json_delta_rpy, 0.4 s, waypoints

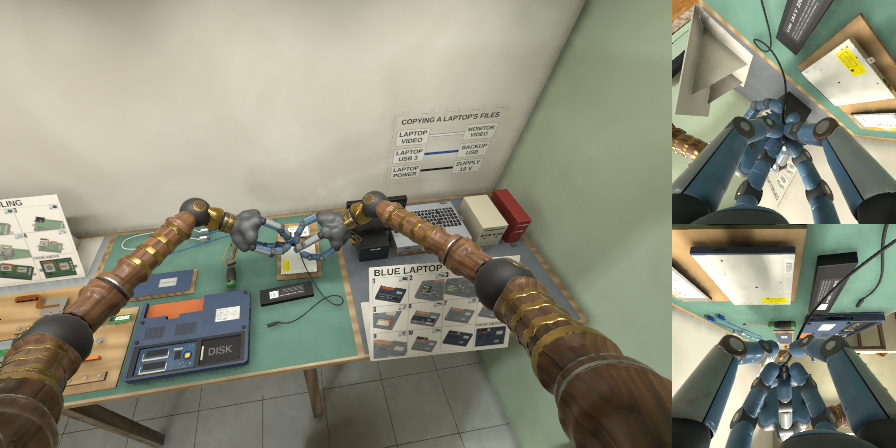R 757 114 150, -9 80 -60, -75 34 57, 28, tips 0 -23 179, 23 0 178, 0 24 179, -24 0 179. L 752 160 178, 9 -82 -57, 0 57 -82, 6, tips 0 12 178, 13 1 177, 0 -13 178, -12 0 177. Base. Camera 119 2 952, 68 0 -73, 0 -100 0

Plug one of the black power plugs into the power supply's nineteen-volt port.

{"right": {"position": {"x": -0.1, "y": 0.0, "z": -0.4}, "rotation": {"roll": -0.1, "pitch": 0.0, "yaw": -0.1}, "thumb": {"thumb_x": 0.0, "thumb_y": -0.1, "thumb_z": 0.0}, "index": {"index_x": 0.5, "index_y": -0.1, "index_z": 0.1}, "middle": {"middle_x": 0.1, "middle_y": -0.1, "middle_z": 0.8}, "ring": {"ring_x": -0.3, "ring_y": 0.1, "ring_z": 0.4}}, "left": {"position": {"x": 0.0, "y": -0.2, "z": 0.1}, "grip": 0.00, "thumb": {"thumb_x": 0.0, "thumb_y": -9.0, "thumb_z": -5.0}, "index": {"index_x": -9.0, "index_y": -1.0, "index_z": -5.0}, "middle": {"middle_x": 1.0, "middle_y": 13.0, "middle_z": -7.0}, "ring": {"ring_x": 12.0, "ring_y": -1.0, "ring_z": -6.0}}}
